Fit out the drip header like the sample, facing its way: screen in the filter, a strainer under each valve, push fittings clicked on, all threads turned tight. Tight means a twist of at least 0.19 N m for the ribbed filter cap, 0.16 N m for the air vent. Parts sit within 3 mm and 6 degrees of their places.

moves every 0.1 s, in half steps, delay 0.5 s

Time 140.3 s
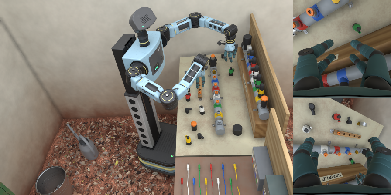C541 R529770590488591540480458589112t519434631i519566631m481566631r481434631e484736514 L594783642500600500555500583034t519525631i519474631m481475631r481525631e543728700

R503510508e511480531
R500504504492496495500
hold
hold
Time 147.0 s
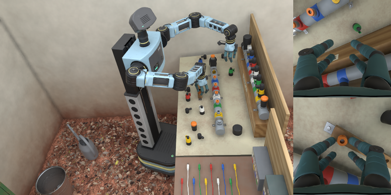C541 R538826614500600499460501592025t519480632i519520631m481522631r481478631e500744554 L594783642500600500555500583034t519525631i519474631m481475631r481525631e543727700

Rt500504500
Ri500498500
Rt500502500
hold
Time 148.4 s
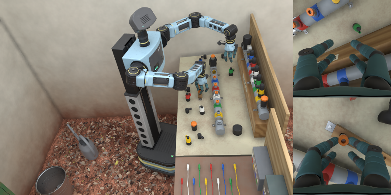C541 R538822614500600499460501592017t519486632i519520632m481522631r481478631e500742552 L594783642500600500555500583034t519525631i519474631m481475631r481525631e543727700

R541460362500502500500
R541468360
R541472358500504500500
R543478358
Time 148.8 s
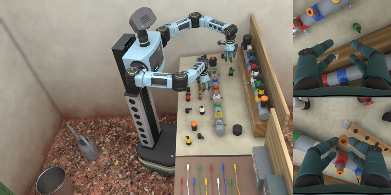C541 R542808601500600499461501592017t519486632i519520632m481522631r481478631e499734540 L594783642500600500555500583034t519525631i519474631m481475631r481525631e543727700

R541488360
R536502375498502500500
R529514397498502500500
R517514431
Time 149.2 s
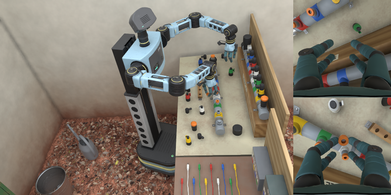C541 R549802579500600500462500592017t519486632i519520632m481522631r481478631e494730528 L594783642500600500555500583034t519525631i519474631m481475631r481525631e543727700

hold
hold
R498500496
hold
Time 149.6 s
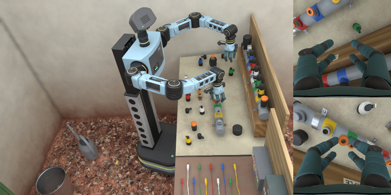C541 R556799557500600500463500593017t519486632i519520632m481522631r481478631e490729521 L594783642500600500555500583034t519525631i519474631m481475631r481525631e543727700

hold
R498506496504500500500
R499514492508500501500
R499520492
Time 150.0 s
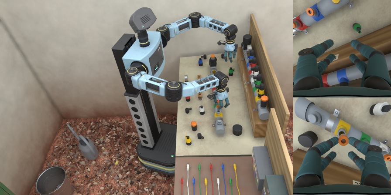C541 R559801549500600500464500593017t519486632i519520632m481522631r481478631e489730520 L594783642500600500555500583034t519525631i519474631m481475631r481525631e543727700

R498524496
R496526498
R496526500
R496524500
R496524500
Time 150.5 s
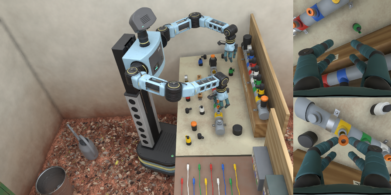C541 R559802548500600501464499593017t519486632i519520632m481522631r481478631e489731520 L594783642500600500555500583034t519525631i519474631m481475631r481525631e543727700

hold
R498508500
R498502500
hold
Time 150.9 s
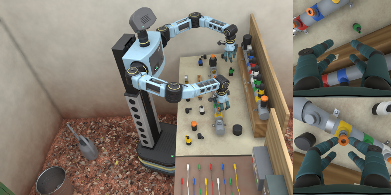C541 R559806548499600503464497593017t519486632i519520632m481522631r481478631e489734520 L594783642500600500555500583034t519525631i519474631m481475631r481525631e543727700

hold
R496500500i500498500
R496502500t500501500i500499500
Rt500499500i500501500m500501500r500499500
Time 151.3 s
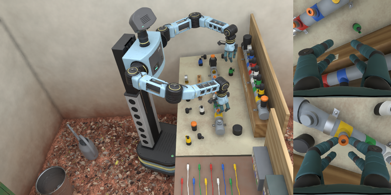C541 R559809548499600503464497593017t519486632i519520632m481522631r481478631e489735521 L594783642500600500555500583034t519525631i519474631m481475631r481525631e543727700

Rt500496500i500503500m500504500r500496500
Rt500494500i500505500m500506500r500494500
R498496498t500488499i500507499m500506500r500494500
R494474497500492498500t500491499i500503499m500501500r500499500
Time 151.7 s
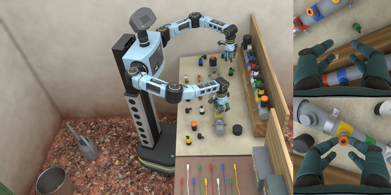C541 R559810548500600503464497593017t519486632i519520632m481522631r481478631e489735521 L594783642500600500555500583034t519525631i519474631m481475631r481525631e543727700

R485452490500482498500t500495499m500498500r500502500
R453440471500454498500
R417444447500428498500
R387460426500412498500
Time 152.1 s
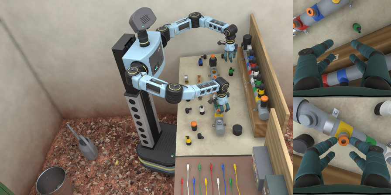C541 R559810548499600503464497593026t519482632i519523632m481526631r481474631e489735521 L594783642500600500555500583034t519525631i519474631m481475631r481525631e543727700

R368478413498406498500
R361496411498406500500
R359508410498406500500e369488426
R361518413498406502500
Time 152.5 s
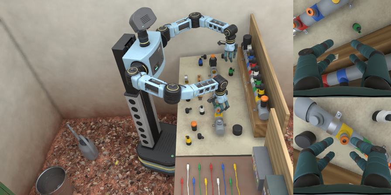C541 R556803545500600503451498587035t519475631i519525631m481525631r481475631e487732517 L594783642500600500555500583034t519525631i519474631m481475631r481525631e543727700

R361526413498406502500
R362534415498406502500
R366542415498406502500
R383548427498408502500
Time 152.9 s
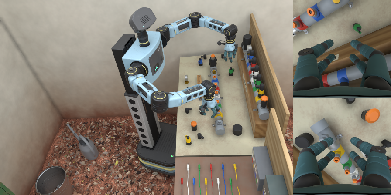C541 R536800532501600502415500552035t519475631i519525631m481525631r481475631e470729502 L594783642500600500555500583034t519525631i519474631m481475631r481525631e543727700

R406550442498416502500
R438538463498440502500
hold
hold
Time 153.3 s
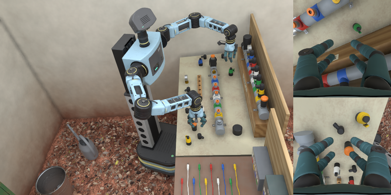C541 R515804518501600501400501503035t519475631i519525631m481525631r481475631e448728493 L594783642500600500555500583034t519525631i519474631m481475631r481525631e543728700

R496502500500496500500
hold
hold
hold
